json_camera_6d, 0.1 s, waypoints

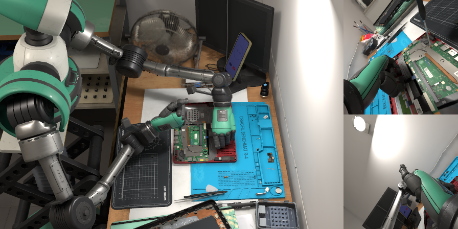R 30 -66 1582, 37 -86 34, 85 16 -50, 0, tips 54 100 77, 23 46 56, 5 45 53, -13 42 46, -29 41 43. L 156 99 1698, 5 72 69, 3 -69 72, 1, tips 18 -35 106, 18 -59 108, 7 -43 74, -10 -40 65, -21 -39 59. Base. Camera 1246, -6 -73 -68
{"right": {"position": [0.030, -0.066, 1.582], "rotation": [-0.377, -0.474, -0.795, 0.850, 0.165, -0.501], "gripper": 0.000, "thumb": [0.054, 0.100, 0.077], "index": [0.023, 0.046, 0.056], "middle": [0.005, 0.045, 0.053], "ring": [-0.013, 0.042, 0.046], "little": [-0.029, 0.041, 0.043]}, "left": {"position": [0.156, 0.099, 1.698], "rotation": [-0.998, 0.017, 0.060, 0.032, -0.691, 0.722], "gripper": 0.001, "thumb": [0.018, -0.035, 0.106], "index": [0.018, -0.059, 0.108], "middle": [0.007, -0.043, 0.074], "ring": [-0.010, -0.040, 0.065], "little": [-0.021, -0.039, 0.059]}, "base": [0.000, 0.000, 0.000]}

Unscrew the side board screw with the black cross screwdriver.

{"right": {"position": [0.030, -0.067, 1.581], "rotation": [-0.377, -0.471, -0.797, 0.849, 0.167, -0.501], "gripper": 0.000, "thumb": [0.055, 0.100, 0.077], "index": [0.023, 0.047, 0.055], "middle": [0.005, 0.046, 0.053], "ring": [-0.013, 0.044, 0.046], "little": [-0.029, 0.042, 0.043]}, "left": {"position": [0.156, 0.102, 1.702], "rotation": [-0.998, 0.014, 0.056, 0.030, -0.696, 0.717], "gripper": 0.003, "thumb": [0.018, -0.035, 0.106], "index": [0.017, -0.063, 0.111], "middle": [0.006, -0.044, 0.075], "ring": [-0.010, -0.040, 0.066], "little": [-0.021, -0.039, 0.058]}, "base": [0.000, 0.000, 0.000]}
